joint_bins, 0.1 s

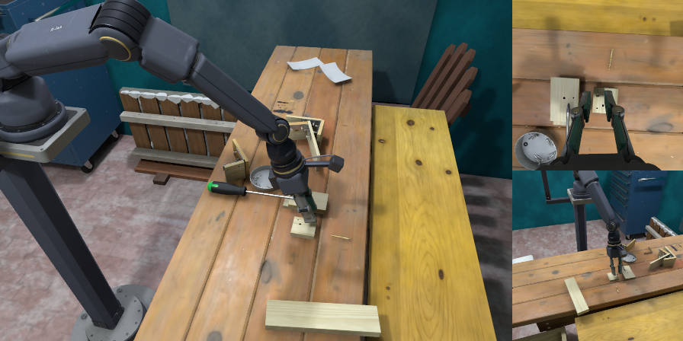R joints 11 69 26 79 -60 24 43, 685 46 49, 34 3 -94, 8 -100 0, 22. Camera 732 -516 668, -21 72 -66, 97 24 -5

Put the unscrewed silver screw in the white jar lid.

128 130 128 126 128 128 128 53
